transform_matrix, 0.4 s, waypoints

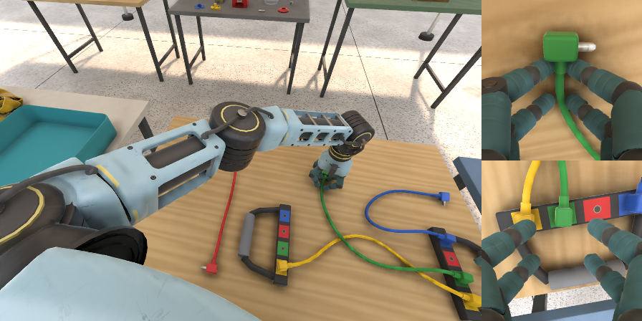R 455 -376 82, 2 24 -97, 97 22 8, 43, tips 18 -29 131, 19 30 131, -19 29 131, -19 -29 131. L 566 -2 16, 0 0 -100, 5 -100 0, 8, tips 18 11 131, 19 -13 132, -19 -14 131, -19 11 131. Base. Camera 119 35 589, 53 31 -79, 51 -86 0
right matrix: -0.229 0.973 0.021 0.455 0.945 0.217 0.243 -0.376 0.232 0.075 -0.970 0.082; gripper: 0.043; thumb: 0.018 -0.029 0.131; index: 0.019 0.030 0.131; middle: -0.019 0.029 0.131; ring: -0.019 -0.029 0.131
left matrix: 0.999 0.051 0.002 0.566 0.051 -0.999 0.002 -0.002 0.002 -0.002 -1.000 0.016; gripper: 0.008; thumb: 0.018 0.011 0.131; index: 0.019 -0.013 0.132; middle: -0.019 -0.014 0.131; ring: -0.019 0.011 0.131
base: 0.000 0.000 0.000

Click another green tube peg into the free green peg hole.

right matrix: -0.654 0.751 0.087 0.444 0.748 0.627 0.217 -0.336 0.108 0.208 -0.972 0.128; middle: -0.019 0.030 0.131
left matrix: 0.999 0.051 0.004 0.566 0.051 -0.999 0.002 -0.002 0.004 -0.002 -1.000 0.016; thumb: 0.018 0.012 0.131; index: 0.019 -0.013 0.131; middle: -0.019 -0.008 0.131; ring: -0.019 0.003 0.131
